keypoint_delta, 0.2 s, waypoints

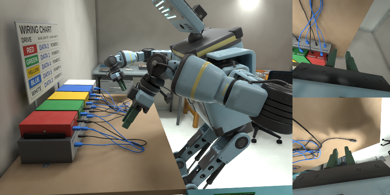R -135 396 1273, 48 87 -14, 28 0 96, 23. L -51 285 555, -49 87 -6, 10 -1 -99, 28. Base. Camera 1288, 2 34 94, 100 -5 0

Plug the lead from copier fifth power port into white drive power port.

R515508485518500538490500541 L500500500
